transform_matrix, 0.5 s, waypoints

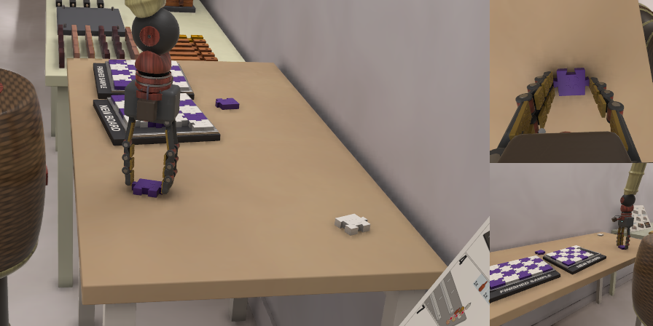R 372 -176 29, 0 0 -100, -89 45 0, 58. Base. Camera 59 -1533 659, 32 86 -39, 95 -31 9
matrix: -0.452 -0.892 -0.003 0.372 -0.892 0.452 0.001 -0.176 0.000 0.003 -1.000 0.029; gripper: 0.058
base: 0.000 0.000 0.000

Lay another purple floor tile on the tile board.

matrix: -0.267 -0.964 -0.002 0.378 -0.964 0.267 0.001 -0.161 0.000 0.002 -1.000 0.073; gripper: 0.054
